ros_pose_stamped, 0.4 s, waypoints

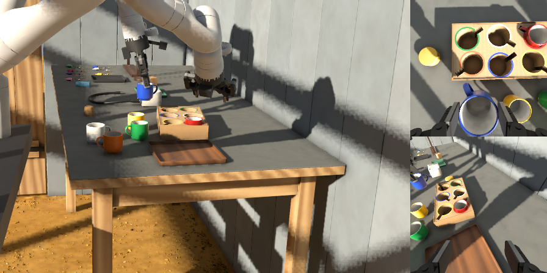R 690 -119 184, 24 73 -64, 92 -38 -8, 72. L 552 260 151, 25 -3 -97, -11 -99 0, 54. Camera 347 -1595 502, 21 94 -28, 98 -20 5
right_pose: {position: {x: 0.6899, y: -0.1190, z: 0.1837}, orientation: {x: -0.762, y: -0.489, z: -0.330, w: 0.268}}
right_gripper: {position: 0.0722}
left_pose: {position: {x: 0.5519, y: 0.2603, z: 0.1506}, orientation: {x: 0.990, y: -0.055, z: 0.127, w: 0.008}}
left_gripper: {position: 0.0536}

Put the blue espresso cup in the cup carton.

left_pose: {position: {x: 0.5774, y: 0.2372, z: 0.1509}, orientation: {x: 0.952, y: -0.277, z: 0.125, w: 0.039}}
left_gripper: {position: 0.0400}
